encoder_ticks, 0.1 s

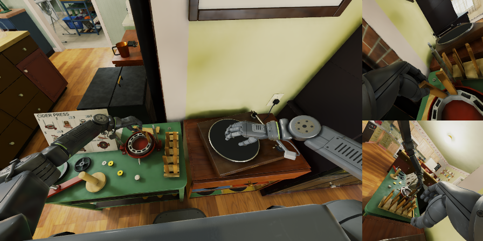R joints -35 73 20 126 120 -45 -64, 360 -240 342, 14 37 -92, 34 86 39, 49, tips 12 8 104, 17 69 105, 3 70 105, -11 70 102, -23 72 92. L joints 48 39 -68 57 129 -44 -79, 579 188 168, 5 -34 -94, -50 81 -32, 5, tips 12 -29 104, 20 -47 105, 5 -47 106, -8 -36 47, -19 -35 43. Torso joints 865. Base. Head -6 52. Camera 128 -8 788, 62 -6 -78, -10 -99 0
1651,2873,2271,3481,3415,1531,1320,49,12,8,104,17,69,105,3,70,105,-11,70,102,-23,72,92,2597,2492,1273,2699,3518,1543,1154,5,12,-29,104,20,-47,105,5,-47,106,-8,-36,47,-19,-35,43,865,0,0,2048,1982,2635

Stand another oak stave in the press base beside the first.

1650,2873,2271,3480,3415,1530,1320,48,13,8,104,17,69,105,3,70,105,-11,70,102,-23,72,92,2632,2501,1216,2741,3459,1587,1232,0,14,-40,100,19,-41,103,5,-42,102,-8,-36,47,-18,-36,43,864,0,0,2048,1982,2635
